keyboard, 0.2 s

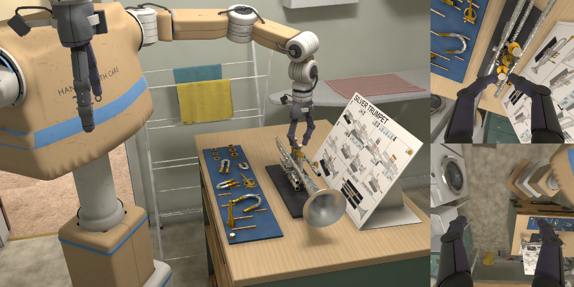R -199 215 596, 0 100 0, -17 0 99, 126, tips 0 -74 146, 0 74 147. L 234 595 1176, 0 100 0, 79 0 61, 21, tips 0 19 146, 0 -19 147. Base. Camera 784, -3 44 90, 100 6 0

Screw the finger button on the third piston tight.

L> q22
